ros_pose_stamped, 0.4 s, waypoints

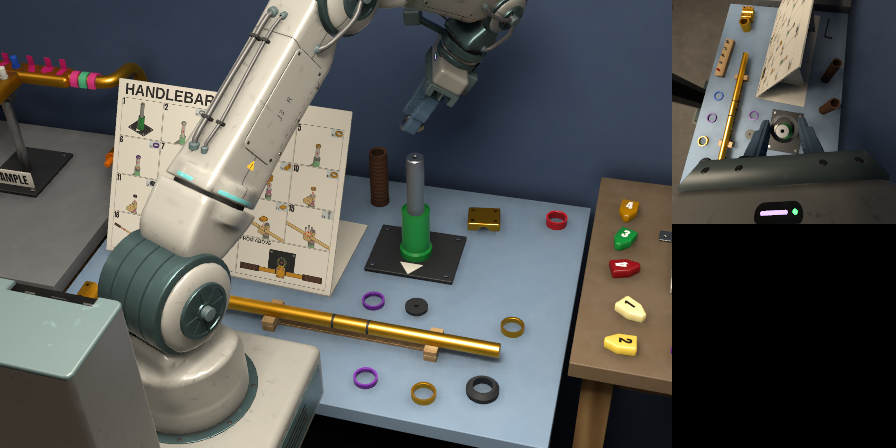R 607 -131 1054, -12 51 -85, 97 24 0, 39. Base. Camera -603 -460 1860, 73 28 -63, 31 -95 -6
pose: {position: {x: 0.6069, y: -0.1314, z: 1.0539}, orientation: {x: -0.592, y: -0.759, z: -0.169, w: 0.213}}
gripper: {position: 0.0389}
base: {forward: 0.0000, left: 0.0000, turn_left: 0.000}

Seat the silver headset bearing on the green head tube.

pose: {position: {x: 0.5944, y: -0.1340, z: 1.0330}, orientation: {x: -0.580, y: -0.768, z: -0.164, w: 0.217}}
gripper: {position: 0.0002}
